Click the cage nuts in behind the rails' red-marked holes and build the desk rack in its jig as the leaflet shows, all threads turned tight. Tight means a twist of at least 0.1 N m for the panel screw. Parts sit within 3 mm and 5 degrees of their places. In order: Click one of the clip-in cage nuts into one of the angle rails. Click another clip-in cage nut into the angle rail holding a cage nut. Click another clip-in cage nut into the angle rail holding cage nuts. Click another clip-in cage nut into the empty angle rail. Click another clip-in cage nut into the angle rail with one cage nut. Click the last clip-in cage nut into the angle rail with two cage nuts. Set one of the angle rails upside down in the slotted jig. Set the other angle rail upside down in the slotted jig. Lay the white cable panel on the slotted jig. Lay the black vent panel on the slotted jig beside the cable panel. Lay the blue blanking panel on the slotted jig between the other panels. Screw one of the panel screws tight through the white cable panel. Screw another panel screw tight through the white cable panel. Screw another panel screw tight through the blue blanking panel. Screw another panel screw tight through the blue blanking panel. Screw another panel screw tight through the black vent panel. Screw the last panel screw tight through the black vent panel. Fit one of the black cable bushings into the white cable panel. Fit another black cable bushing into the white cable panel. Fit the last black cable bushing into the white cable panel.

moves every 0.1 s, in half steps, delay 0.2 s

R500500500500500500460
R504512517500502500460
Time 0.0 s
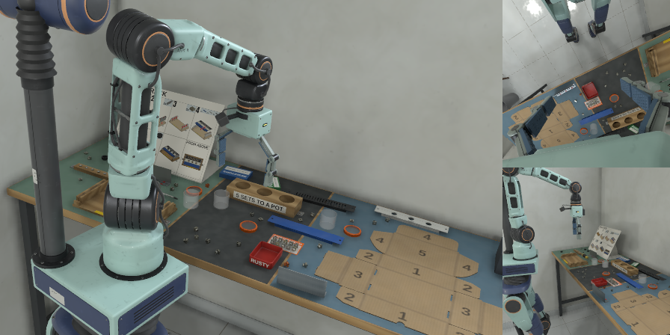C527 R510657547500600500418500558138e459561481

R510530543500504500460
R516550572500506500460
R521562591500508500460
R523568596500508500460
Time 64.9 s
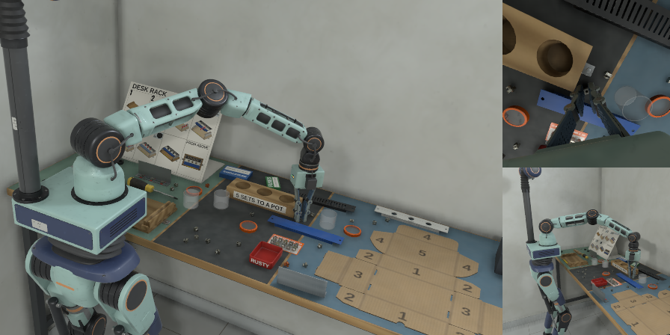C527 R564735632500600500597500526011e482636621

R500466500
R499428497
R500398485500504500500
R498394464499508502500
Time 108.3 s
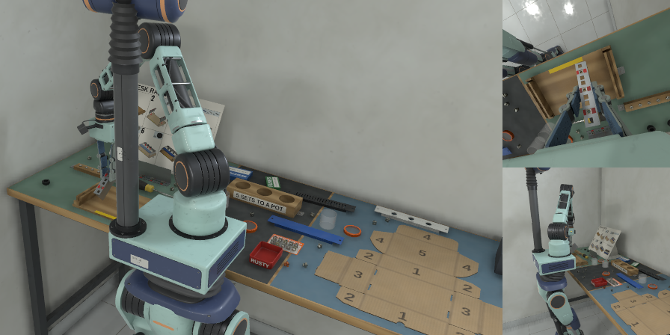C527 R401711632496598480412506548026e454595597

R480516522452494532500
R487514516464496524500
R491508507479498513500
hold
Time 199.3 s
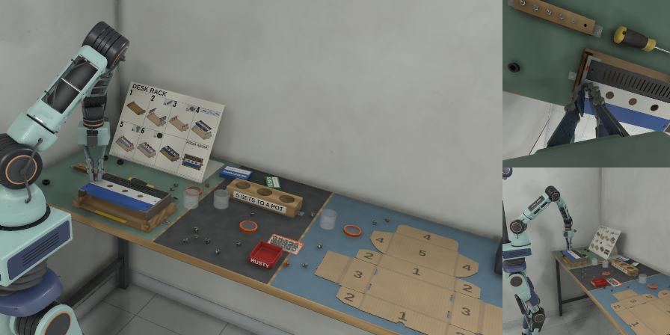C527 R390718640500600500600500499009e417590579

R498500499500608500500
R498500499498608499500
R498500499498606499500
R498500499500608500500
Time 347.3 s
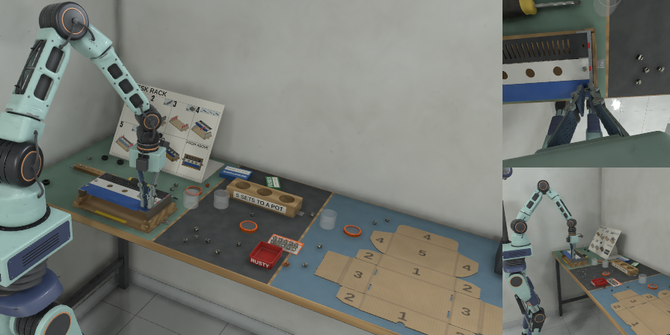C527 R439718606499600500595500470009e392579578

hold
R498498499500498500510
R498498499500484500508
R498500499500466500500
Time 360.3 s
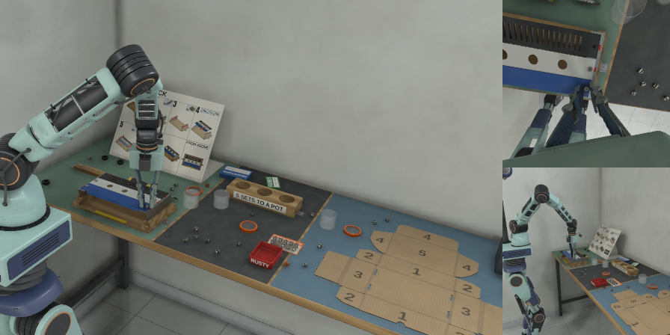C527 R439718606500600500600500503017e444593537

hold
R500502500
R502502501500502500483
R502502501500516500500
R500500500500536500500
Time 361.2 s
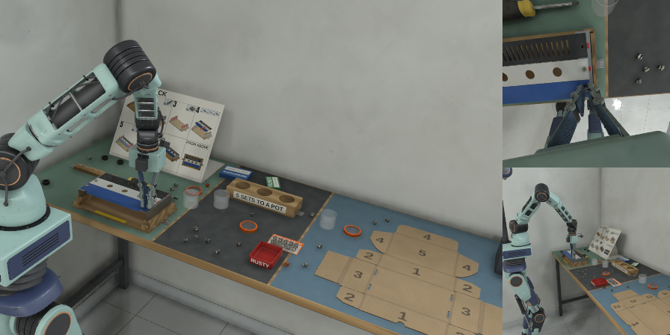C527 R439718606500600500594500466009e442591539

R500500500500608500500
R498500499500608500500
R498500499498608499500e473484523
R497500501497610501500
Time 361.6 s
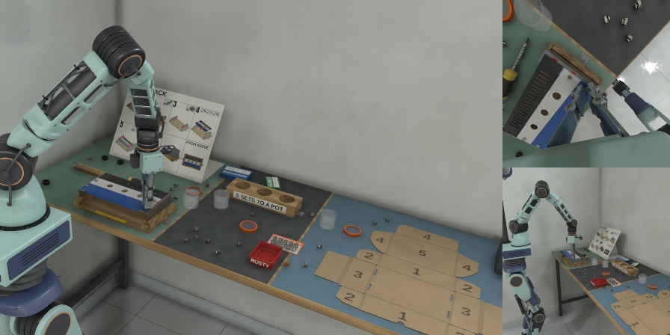C527 R439718606500600500530500405009e433584546

R497500501500610500500
R497500501500610500500
R499500502500610500500
R499500502500608500500
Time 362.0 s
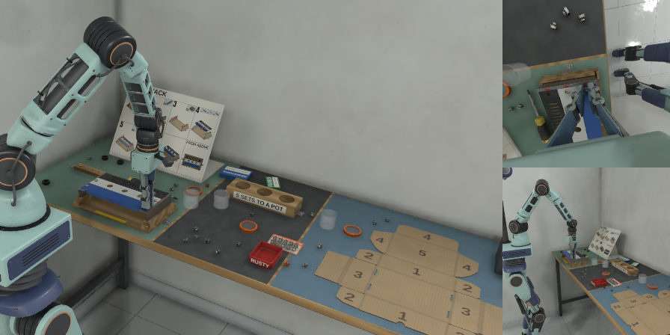C527 R439718606500600500459500409009e428582550

R499498502500610500500
R499498502500610500500
R499498502500610500500
R499498502498608499500
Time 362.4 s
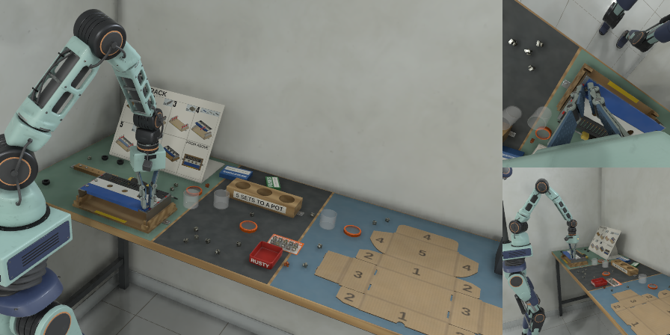C527 R439718606499600500403499478009e420578556

R501498503500608500500
R501498503500612500500
R501498503500610500500
R501498503500610500500
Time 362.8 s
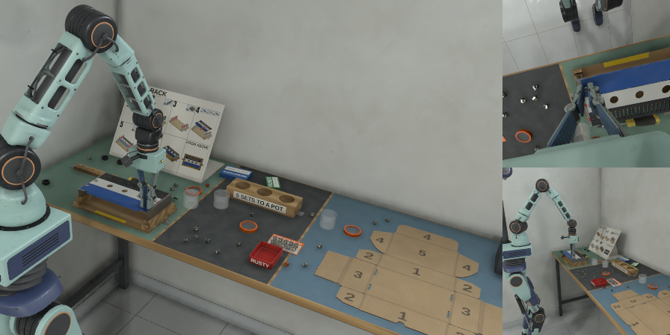C527 R439718606499600500412499547009e415577560

R501498503501608498500
R502498501498610499500e477498519
R502498501498610499500
R502498501500610500500
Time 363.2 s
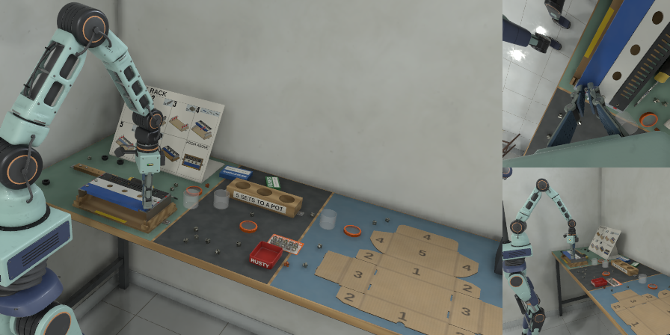C527 R439718606499600500474500597009e409577565

R502498501501610498500
R502498501499610497500
R502498501498610499500
R503498499500610500500
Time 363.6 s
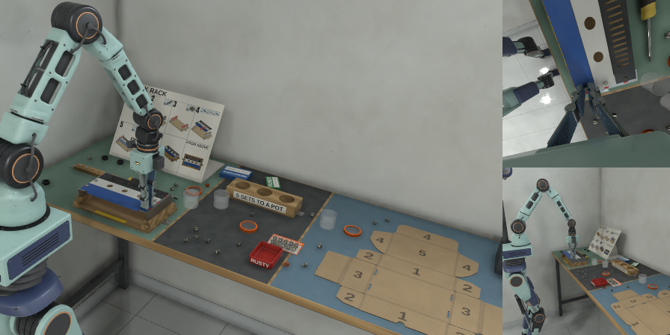C527 R439718606499600500553500585009e404577569

R501496498501610498500
R501496498499610497500
R501498498498610499500
R501498498498602499500
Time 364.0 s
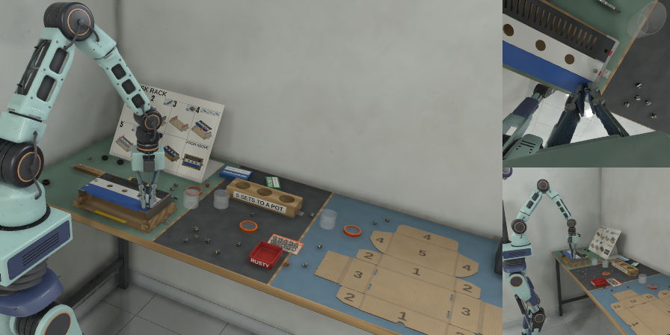C527 R439718606500600501598500518009e397578574

R500498500498564499500e485504511
R500496500500522500500
hold
R500498500500500500500
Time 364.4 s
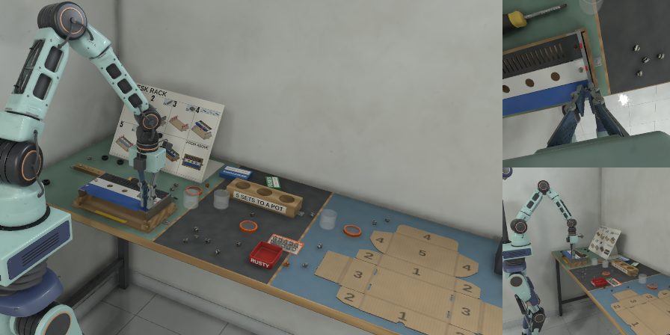C527 R439718606500600500592500460009e392579579

hold
hold
R501496498500484500510
R500496500500464500508
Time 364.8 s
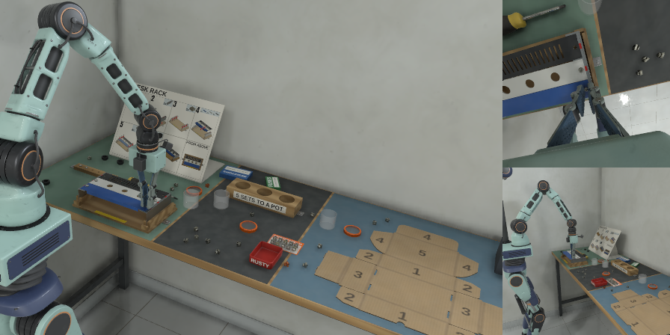C527 R439718606500600500592500460009e392579579

R498496499500434500500
R498500499499406502500
R501500498499394502500
R500500500500392500500
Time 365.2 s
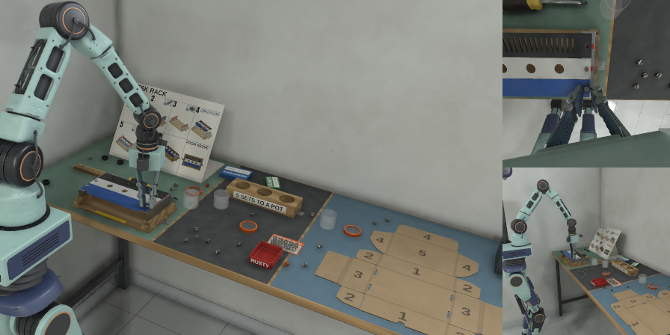C527 R439718606500600500600500495017e394578577

R500500500502390501500
R500500500502392501500
R500500500500390500500
R498500499500390500500
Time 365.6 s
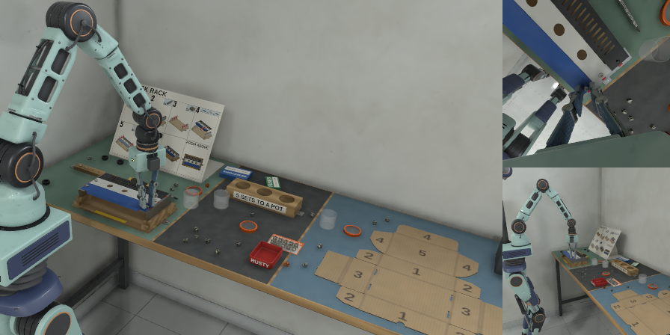C527 R439718606500600501565500576017e401577571

R498500499499392502500
R500500500499394502500
R500500500500390500500
R500500500502392501500
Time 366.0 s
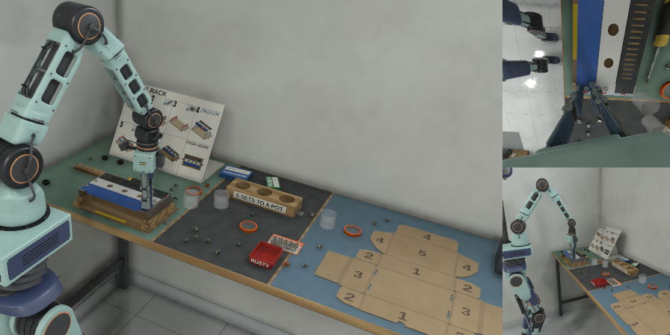C527 R439718606500600500500500600017e405576567

R500500500502392501500
R500502500500392500500
R500502500500392500500e533506477
R500500500499392502500
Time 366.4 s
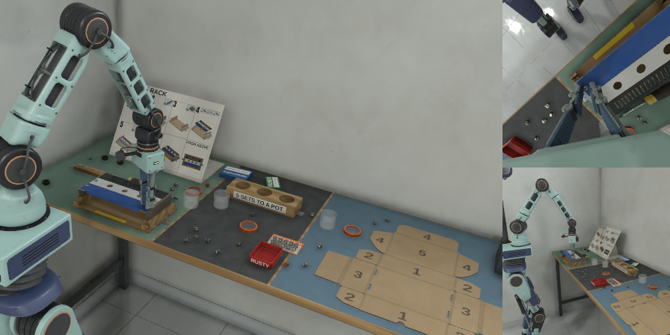C527 R439718606500600501427499568017e411576563

R501498498500392500500
R500500500500392500500
R500500500500392500500
R500500500502392501500
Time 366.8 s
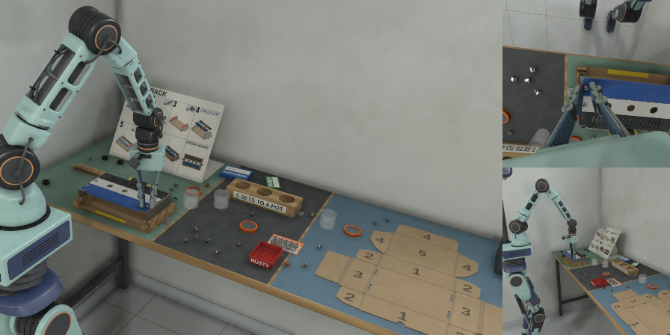C527 R439718606500600500401500484017e419578557

R500500500502390501500
R500500500500392500500
R500502500500392500500
R500500500500392500500
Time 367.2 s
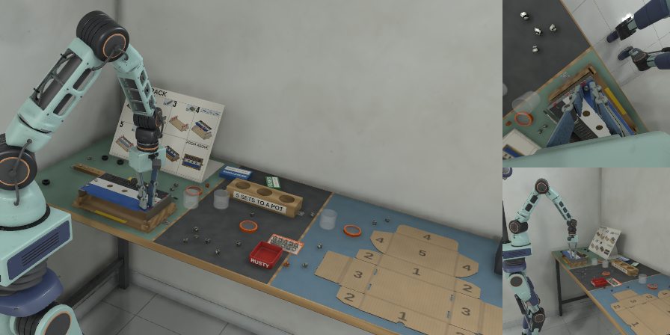C527 R439718606500600500436500423017e423579553

R500500500500394500500e538520472
R499500502500392500500
R500502500500392500500
R500500500500392500500
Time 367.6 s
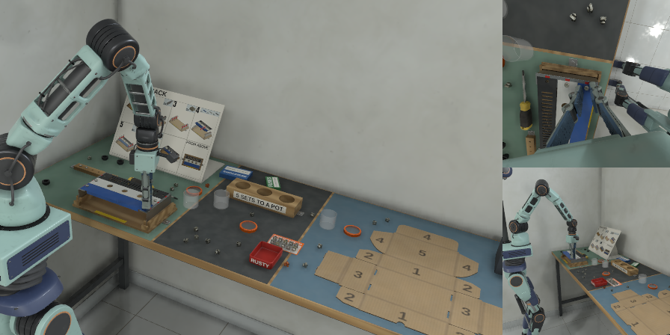C527 R439718606500600500511500401017e430582548

R500500500501392503500
R500500500501392503500
R500502500500390500500
R500502500500396500500
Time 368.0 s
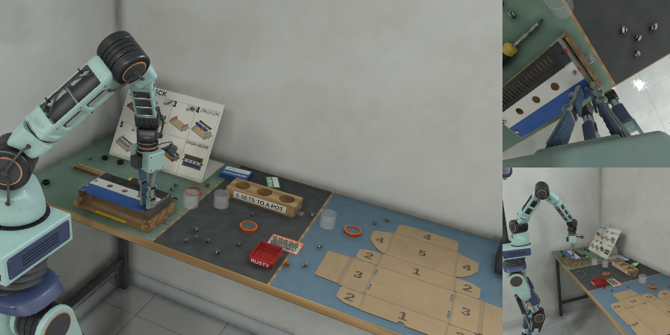C527 R439718606499600500579500439017e437587542

R500502500500420500500e527528477
R501502498502450501500e530534474
R498500499500476500500
R500500500500494500500
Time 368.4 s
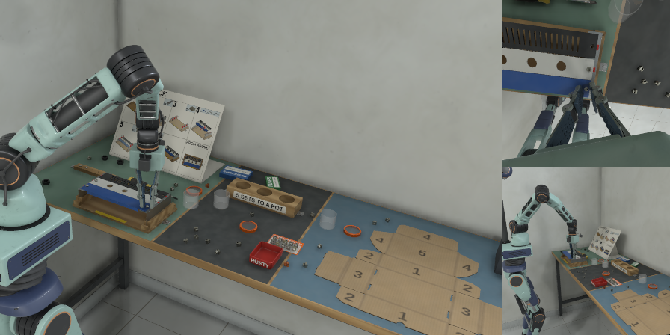C527 R439718606500600500600500502017e444593537

hold
hold
hold
hold
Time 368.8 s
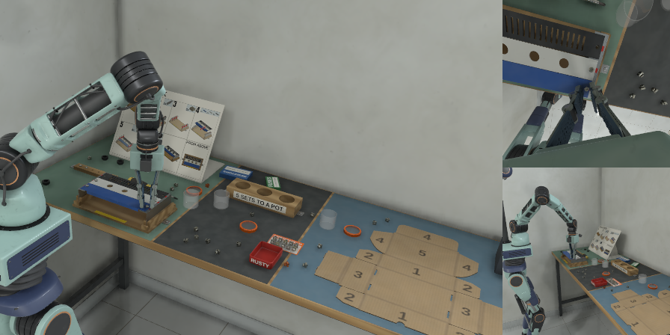C527 R439718606500600500600500508017e446596535

hold
R500502500
hold
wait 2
R500500500500516500483e500500500
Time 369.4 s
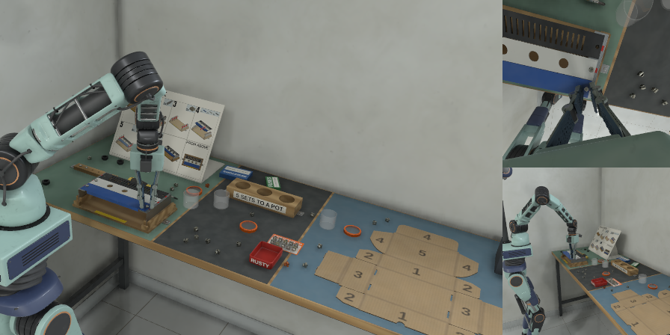C527 R439718606500600500600500508017e446596535

R500500500500536500500
R500500500500566500500
R500500500500594500500
R500498500498606499500
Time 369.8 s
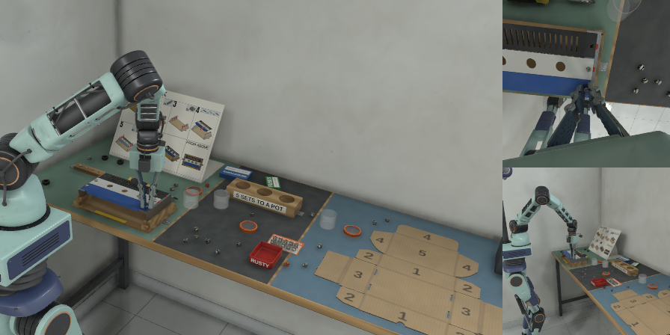C527 R439718606500600500599500489010e446596536

R498498499498610499500
R498498499500608500500e471476523
R498498499500608500500
R497498501498608499500
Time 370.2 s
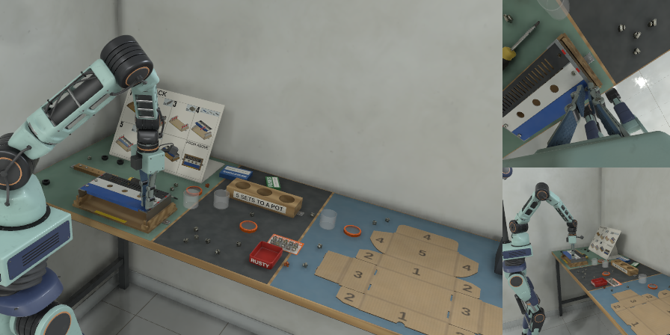C527 R439718606500600500562500421009e439589541

R497498501498608499500
R497498501500608500500
R497498501500610500500
R497498501498608499500
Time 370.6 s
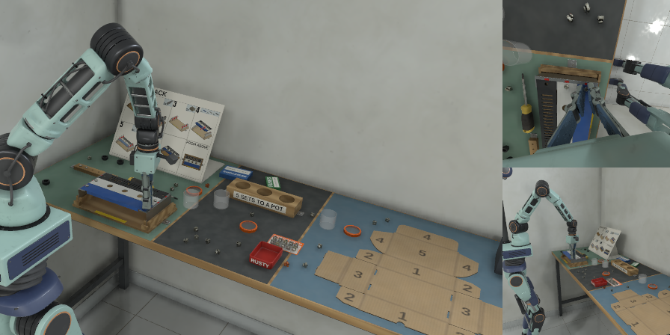C527 R439718606500600500486500401009e433584546

R499498502497608501500
R499498502500608500500e476490520
R499498502500610500500
R499498502500608500500
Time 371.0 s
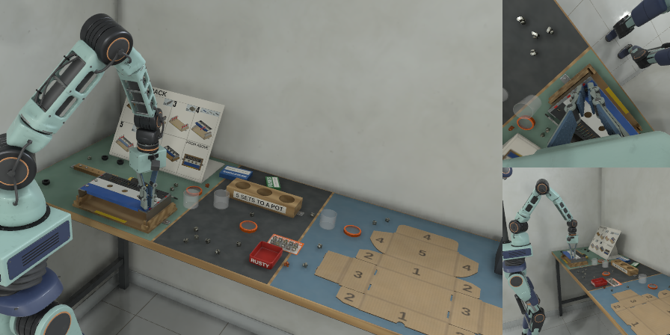C527 R439718606499600499418499443009e426581552

R499498502500608500500
R499498502500608500500
R499498502498610499500
R499498502498608499500
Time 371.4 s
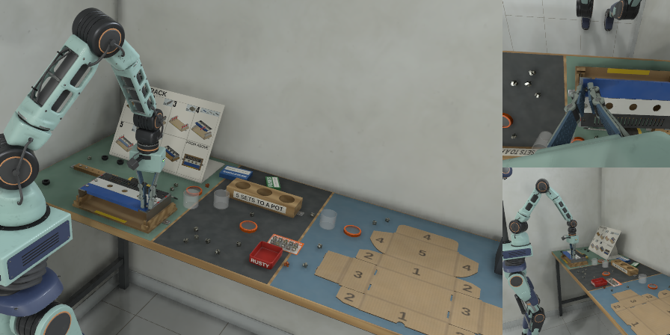C527 R439718606499600500402499520009e420578557

R499498502500608500500
R499496502500608500500
R499496502500610500500
R499496502501610498500
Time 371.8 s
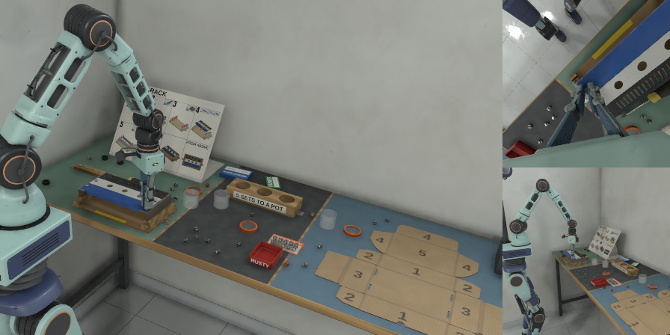C527 R439719606499600500448499585009e414577562

R500498500501610498500e475498518
R500498500498610499500
R500498500500608500500
R500496500500608500500
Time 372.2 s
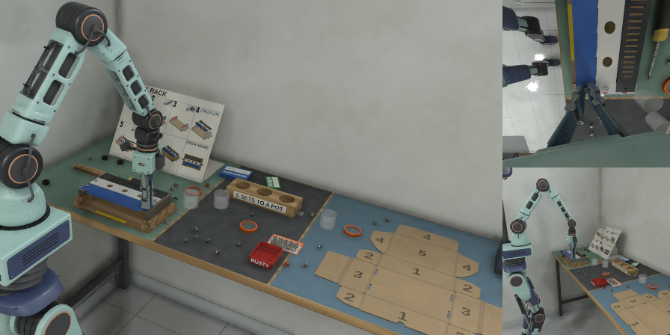C527 R439718606500600500526500597009e408576566

R500496500500608500500
R500498500498610499500
R500498500498610499500
R500498500498610499500e473504519
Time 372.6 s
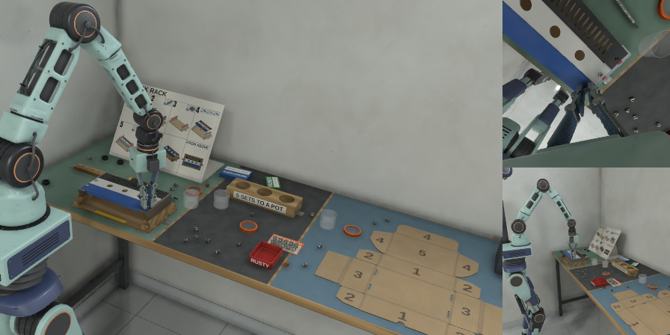C527 R439718606499600500588500548009e402577571

R499498497501604498500
R499498497501576498500
R498498499500544500500
R500498500497520501500
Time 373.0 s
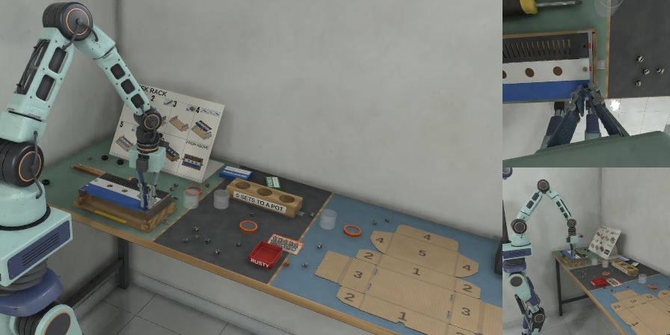C527 R439718606500600501596500473009e396578576

hold
hold
hold
hold
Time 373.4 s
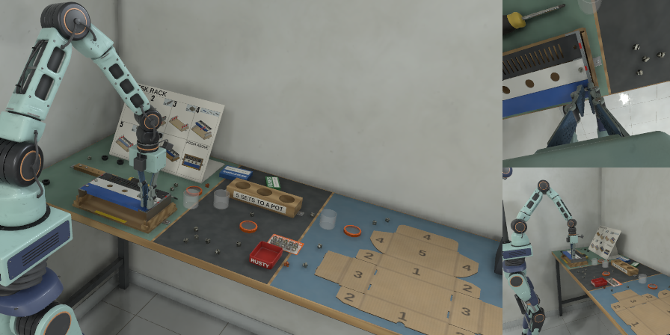C527 R439718606500600499592500460009e394579577

R498496499
hold
hold
R498496499500500500511
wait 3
R502496501
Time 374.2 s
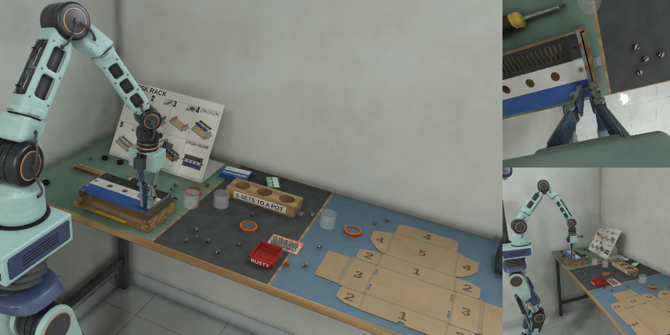C527 R439718606500600499592500460016e394578577

R500488500
R500486500
hold
hold
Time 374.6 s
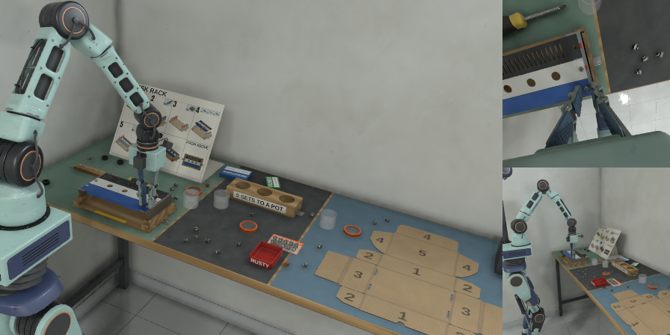C527 R439717606500600500592500460020e393578576

hold
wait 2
R500502500
hold
hold
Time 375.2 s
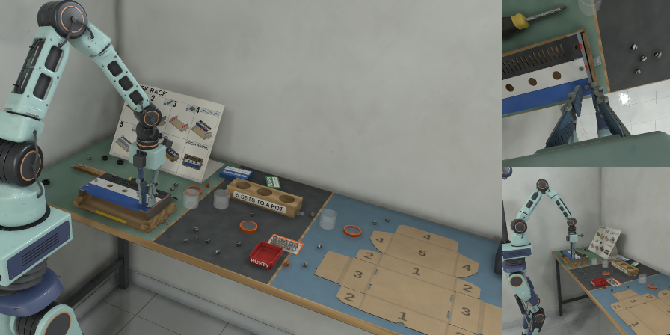C527 R439716606500600499592500460020e393577576

hold
R500478500
R500458500
R501466498
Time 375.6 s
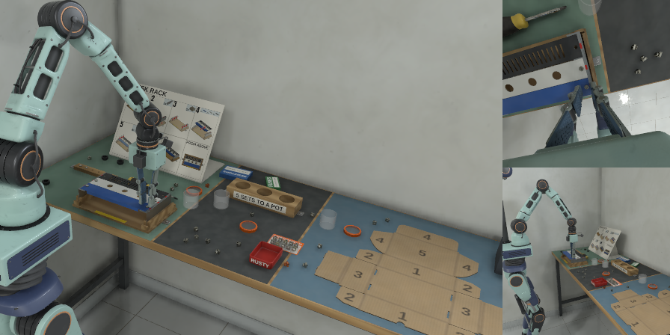C527 R439716606500600499592500460020e393578576

R500488500
R502500501500500500500
hold
hold
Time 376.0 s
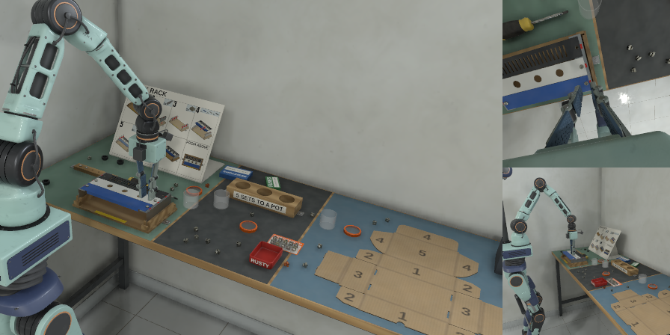C527 R439710606500600500592500460020e391575573

B502504500
B505511500
B508519500
B511526500
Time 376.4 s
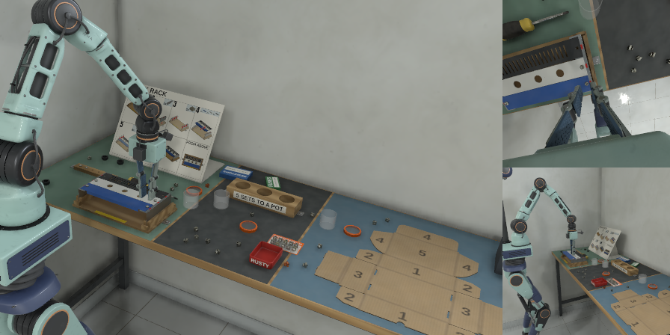C527 R438710607500600500592500460020e391575573

B514530499
B515532499
B514532499
B513530500
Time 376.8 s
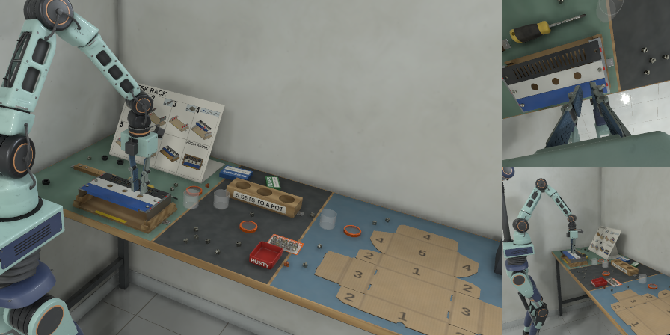C527 R430710616500600500592500460020e383575581

B511525500
B508519500
B505511500
hold
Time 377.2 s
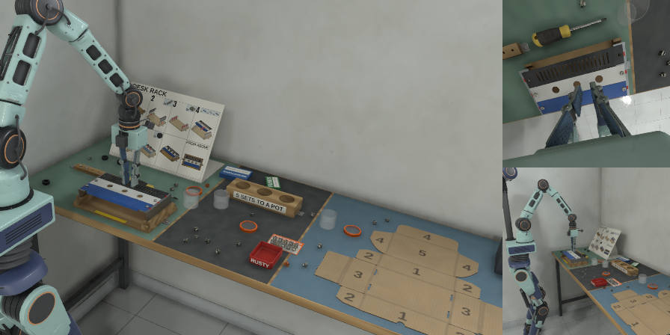C527 R421710626500600500592500460020e374575592

hold
hold
hold
hold
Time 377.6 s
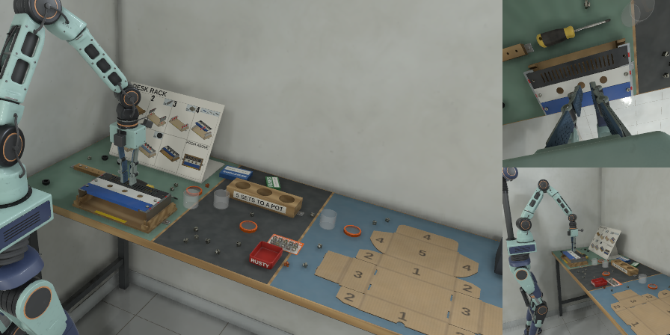C527 R420710627500600500592500460020e372575594

R480502522500484500500
R458502548500464500500
R438504571500446500500
R426504584500436500500
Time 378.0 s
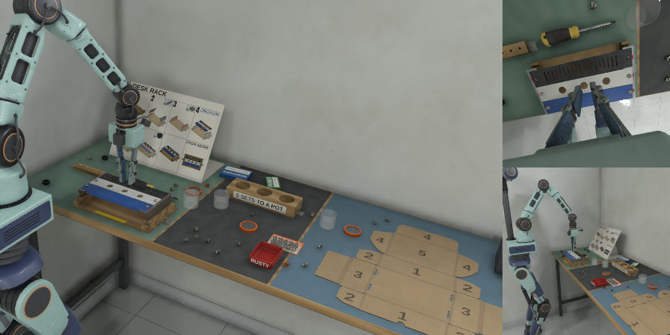C527 R417710630500600500595500468020e371575594

R421504591500432500500
R423506587500434500500
R439504568500448500500
R458502548502462501500
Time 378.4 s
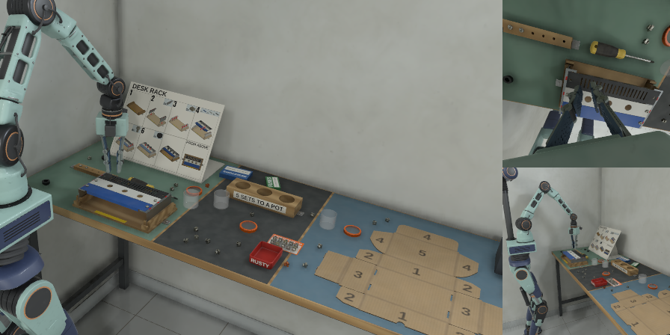C527 R401711648500600499599500514020e366577599

R466502540502470501500
R463504543502468501500
R446504562500454500500
R430504579500440500500
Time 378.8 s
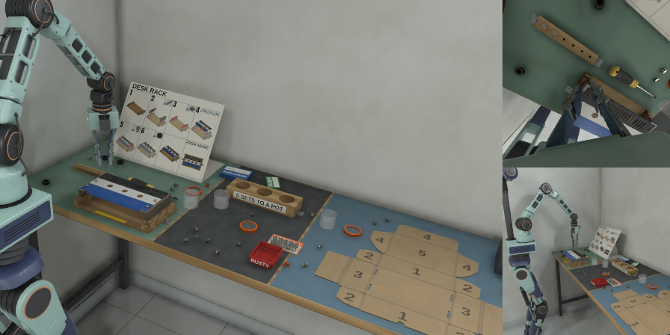C527 R392712659501600500591500542020e363580603

R422508589500432500500
R422514589502434501500
R438530571502446501500
R454548552502460501500
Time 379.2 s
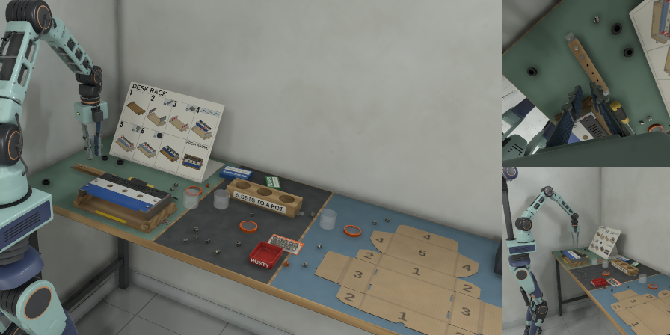C527 R377713676501600500563500578020e360586610

R477558529502478501500
R490554513502492501500
R497534503502498501500
hold
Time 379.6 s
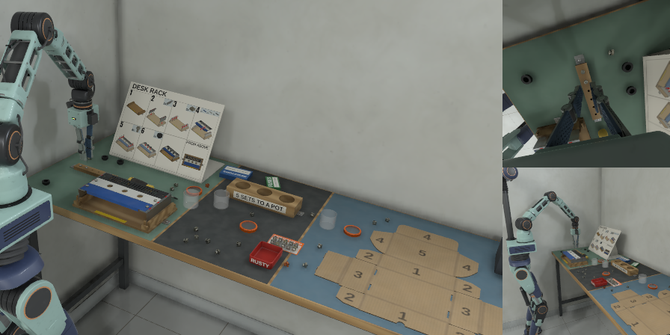C527 R368723686501600500541500591020e358596619

hold
hold
hold
hold
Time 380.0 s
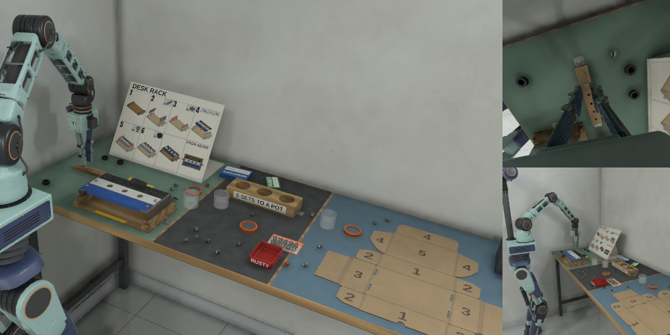C527 R368726686501600501541499591020e358598621

hold
R500512500500500500497
R500524500
R500530500497498501500
R500526500
R500514500
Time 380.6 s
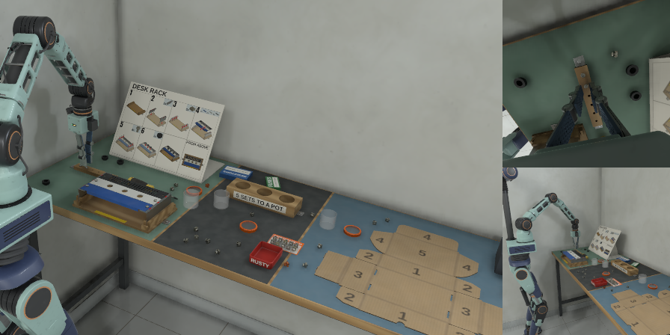C527 R368729686500600500541500591017e358600622

R497504501
hold
hold
R498504499500500500491
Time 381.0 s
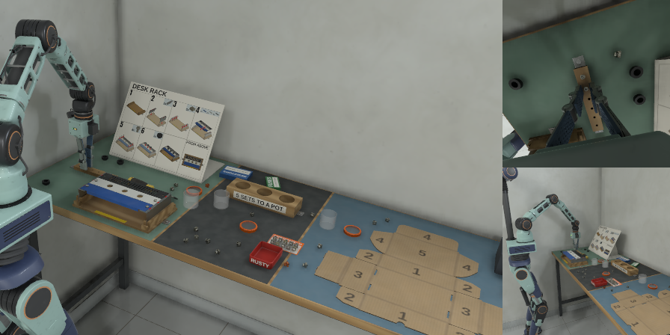C527 R368732686500600500540500592017e358602623

R498504499500500500491
R498504499500500500491
hold
hold
R499504502500500500495
